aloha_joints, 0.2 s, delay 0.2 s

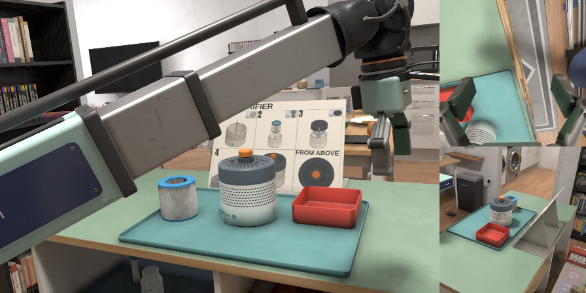R joints 40 109 92 180 -4 -104 -119, 586 -469 232, 2 -11 -99, -98 21 -4, 96. Torso joints 532. Camera -44 -493 405, 87 44 -21, 43 -90 -8
[0.698, 1.900, 0.092, 0.180, -0.070, -1.815, -2.070, 1.00, 0.532]

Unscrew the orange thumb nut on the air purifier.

[0.663, 1.911, 0.088, 0.175, -0.061, -1.810, -1.934, 1.00, 0.532]
